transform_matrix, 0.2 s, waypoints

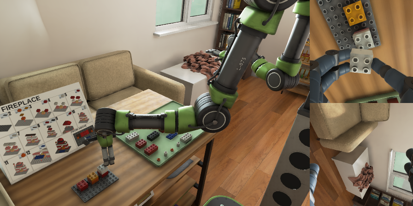R 538 -410 270, 84 -23 -50, 51 -4 86, 126, tips 0 -75 146, 12 74 147, -12 74 147. L 454 469 86, -3 0 -100, 92 -40 -3, 25, tips 0 21 144, 12 -22 146, -12 -22 146. Base. Camera -146 858 751, 58 -64 -50, -72 -69 4
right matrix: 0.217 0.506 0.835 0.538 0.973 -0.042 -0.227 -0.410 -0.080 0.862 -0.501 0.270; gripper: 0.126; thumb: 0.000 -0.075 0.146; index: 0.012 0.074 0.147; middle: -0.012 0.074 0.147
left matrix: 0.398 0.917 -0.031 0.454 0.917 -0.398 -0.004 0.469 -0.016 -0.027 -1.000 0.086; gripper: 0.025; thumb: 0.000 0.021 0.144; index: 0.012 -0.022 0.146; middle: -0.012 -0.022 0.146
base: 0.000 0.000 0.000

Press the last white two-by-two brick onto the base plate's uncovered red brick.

right matrix: 0.217 0.506 0.835 0.538 0.973 -0.043 -0.227 -0.410 -0.079 0.861 -0.502 0.270
left matrix: 0.130 0.991 -0.037 0.460 0.992 -0.129 0.005 0.540 0.000 -0.037 -0.999 0.084; gripper: 0.010; thumb: 0.000 -0.003 0.134; index: 0.012 -0.002 0.139; middle: -0.012 -0.002 0.139
